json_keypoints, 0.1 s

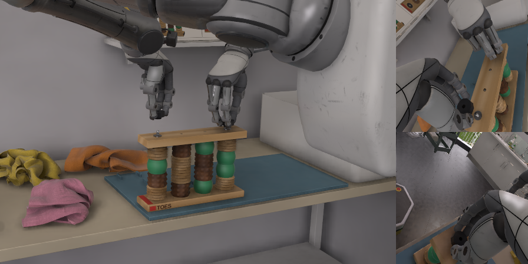R 576 -27 986, 0 -1 -100, -49 87 0, 22, tips 15 31 134, 26 68 135, 7 70 135, -11 47 60. L 580 141 1018, 0 -1 -100, -69 72 -1, 22, tips 15 -30 134, 26 -69 135, 7 -69 135, -12 -47 60. Base. Camera -527 632 1288, 86 -45 -25, -46 -89 3
{"right": {"points": [576.1, -26.4, 1106.3, 586.3, -45.4, 986.4, 565.7, -8.7, 986.2], "thumb": [15.3, 30.7, 133.7], "index": [25.8, 67.9, 135.2], "middle": [6.7, 70.1, 134.6], "ring": [-10.7, 46.6, 60.5]}, "left": {"points": [579.6, 141.7, 1137.5, 565.3, 156.2, 1017.4, 594.6, 125.7, 1017.7], "thumb": [15.3, -30.4, 133.8], "index": [25.5, -69.0, 135.1], "middle": [6.9, -68.7, 134.8], "ring": [-11.5, -46.9, 60.1]}, "base": [0.0, 0.0, 0.000]}

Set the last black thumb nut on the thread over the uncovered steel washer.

{"right": {"points": [576.0, -26.4, 1105.9, 582.6, -39.0, 985.9, 569.2, -15.2, 985.8], "thumb": [14.4, 43.0, 130.6], "index": [24.6, 64.0, 133.6], "middle": [6.6, 64.6, 132.5], "ring": [-10.6, 46.0, 60.6]}, "left": {"points": [575.8, 142.3, 1137.8, 565.8, 152.4, 1017.8, 585.4, 132.8, 1017.7], "thumb": [16.3, -43.4, 129.8], "index": [24.7, -63.0, 133.8], "middle": [6.6, -63.3, 133.0], "ring": [-11.5, -47.0, 60.2]}, "base": [-0.1, 0.1, 0.000]}
